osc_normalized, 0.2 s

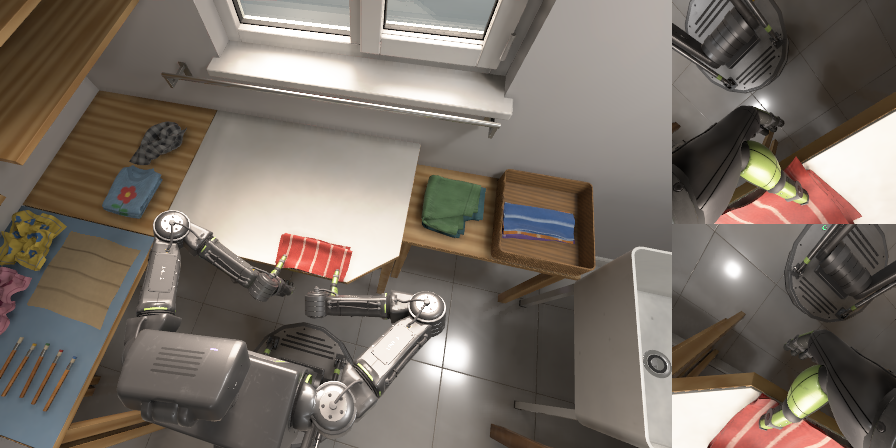R 362 -116 764, 83 1 -56, -56 1 -83, 96, tips 15 -11 123, 21 103 125, 4 103 125, -12 104 122, -28 101 104. L 369 72 765, 82 0 -57, 57 1 82, 96, tips 15 9 124, 21 -103 125, 4 -103 125, -13 -104 121, -28 -103 103. Base. Camera 144 -255 1887, 36 16 -92, 25 -97 -7

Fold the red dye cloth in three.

[-0.037, -0.001, -0.001, 0.000, 0.000, 0.000, -0.75, 0.000, 0.000, 0.000, 0.000, 0.000, 0.000, 0.000, 0.000, 0.000, 0.000, 0.000, 0.000, 0.000, 0.000, 0.000, -0.041, 0.002, 0.002, 0.000, 0.000, 0.000, -0.72, 0.000, 0.000, 0.000, 0.000, 0.000, 0.000, 0.000, 0.000, 0.000, 0.000, 0.000, 0.000, 0.000, 0.000, 0.000, 0.000, 0.000, 0.000]
